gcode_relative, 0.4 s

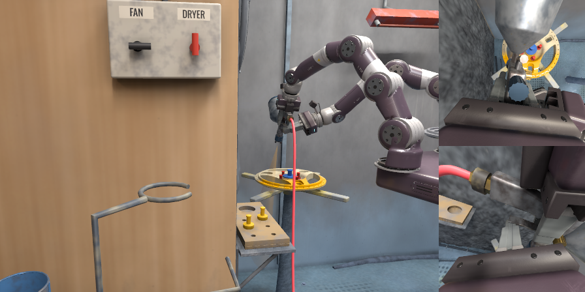R 520 214 267, 50 80 -32, 77 -24 59, 0. L 562 192 297, 43 -15 -89, -52 -85 -10, 27. Base. Camera -544 1225 473, 83 -52 -19, -53 -85 0

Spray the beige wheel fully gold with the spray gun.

T1 G91 G1 X22.5 Y30.6 Z-0.9 A2.3 B-1.5 C1.1 S0.4
T2 G91 G1 X21.9 Y29.8 Z-1.9 A2.0 B-1.3 C1.5 S0.0
